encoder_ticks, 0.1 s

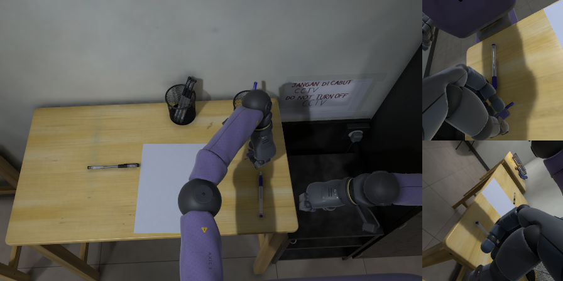R joints 111 34 -85 121 81 -55 4, 487 -15 102, 21 4 -98, 10 99 6, 19, tips 19 1 106, 26 36 98, 7 36 98. L joints 114 7 -101 44 -59 96 63, 654 108 54, 25 11 -96, 87 42 28, 5, tips 15 -16 107, 26 -37 100, 7 -37 100. Torso joints 136. Camera 168 247 1012, 50 -2 -87, -5 -100 -1
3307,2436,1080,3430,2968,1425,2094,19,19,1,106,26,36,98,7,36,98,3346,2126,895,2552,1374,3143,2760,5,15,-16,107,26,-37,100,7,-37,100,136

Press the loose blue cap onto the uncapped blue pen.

3318,2358,1070,3366,2989,1386,2109,19,19,0,106,26,36,98,7,36,98,3339,2114,900,2518,1388,3121,2845,0,16,-28,105,26,-34,98,7,-35,97,136
